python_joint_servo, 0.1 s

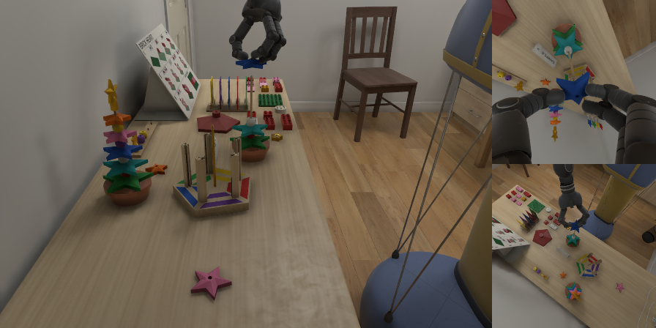R joints 105 39 -108 119 -48 1 31, 709 -4 1014, 17 47 -87, -78 60 17, 29, tips 0 -26 158, 15 27 160, -15 24 159. Torso joints 701. Camera 651 960 1245, 6 -87 -49, -100 -7 0
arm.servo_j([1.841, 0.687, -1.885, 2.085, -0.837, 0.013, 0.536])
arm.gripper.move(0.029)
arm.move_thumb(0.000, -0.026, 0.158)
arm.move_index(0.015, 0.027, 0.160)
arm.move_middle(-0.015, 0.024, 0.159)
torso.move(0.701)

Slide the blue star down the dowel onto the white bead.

arm.servo_j([1.839, 0.686, -1.886, 2.085, -0.836, 0.010, 0.534])
arm.gripper.move(0.014)
arm.move_thumb(0.000, -0.023, 0.157)
arm.move_index(0.015, 0.024, 0.158)
